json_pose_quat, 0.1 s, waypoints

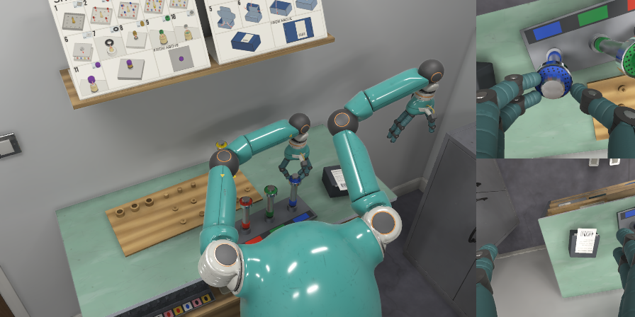R 341 -490 405, 0 0 -100, 0 100 0, 126, tips 0 -75 146, 12 74 147, -12 74 147. L 457 -136 198, 0 -1 -100, 7 100 -1, 32, tips 0 25 146, 12 -24 147, -12 -23 147. Base. Camera -671 374 1376, 72 -19 -67, -26 -96 -1
{"right": {"position": [0.341, -0.490, 0.405], "rotation": [0.002, 0.000, 1.000, -0.001], "gripper": 0.126, "thumb": [0.000, -0.075, 0.146], "index": [0.012, 0.074, 0.147], "middle": [-0.012, 0.074, 0.147]}, "left": {"position": [0.457, -0.136, 0.198], "rotation": [0.001, 0.035, 0.999, -0.003], "gripper": 0.032, "thumb": [0.000, 0.025, 0.146], "index": [0.012, -0.024, 0.147], "middle": [-0.012, -0.023, 0.147]}, "base": [0.000, 0.000, 0.000]}

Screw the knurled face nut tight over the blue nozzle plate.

{"right": {"position": [0.342, -0.491, 0.405], "rotation": [0.000, 0.000, 1.000, 0.000]}, "left": {"position": [0.458, -0.136, 0.198], "rotation": [0.001, 0.015, 1.000, -0.003], "gripper": 0.029, "thumb": [0.000, 0.023, 0.146], "index": [0.012, -0.022, 0.147], "middle": [-0.012, -0.021, 0.147]}}
